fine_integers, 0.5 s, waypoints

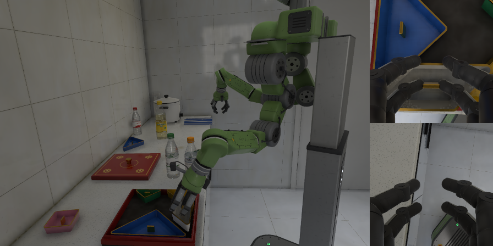R 529 -246 216, 27 -32 -91, -77 -64 0, 27, tips 18 -22 146, 18 22 146, -18 22 146, -18 -22 146. L 232 555 74, 42 27 -87, 53 -85 -1, 27, tips 18 22 146, 18 -22 147, -18 -17 145, -18 18 145. Base. Camera -222 1059 538, 61 -75 -26, -79 -61 -6
52929,-24634,21598,26286,-12317,5822,2743,1842,-2178,14626,1842,2165,14641,-1842,2169,14642,-1842,-2172,14644,23158,55523,7415,-27902,-7883,-7429,2733,1842,2175,14637,1842,-2158,14653,-1842,-1713,14527,-1842,1756,14537,0,0,0

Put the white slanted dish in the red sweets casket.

52945,-24617,21634,26292,-12325,5824,2746,1842,-2189,14627,1842,2197,14650,-1842,2198,14650,-1842,-2200,14652,23100,55491,4503,-27850,-7828,-7390,2792,1842,2186,14640,1842,-2218,14620,-1842,-29,13841,-1842,71,13852,14,-11,-2
